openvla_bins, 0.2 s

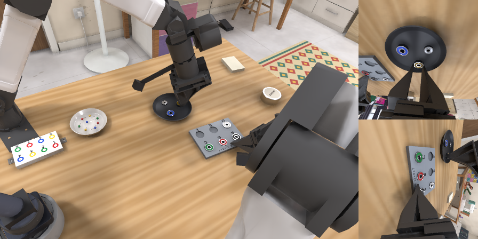R 140 59 620, -49 0 87, -34 -92 -20, 0. L 5 -54 706, 26 61 75, -17 -73 66, 21. Camera 505, 8 -67 -74

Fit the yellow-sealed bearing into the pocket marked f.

128 128 128 128 128 128 0 123 125 124 128 119 130 37
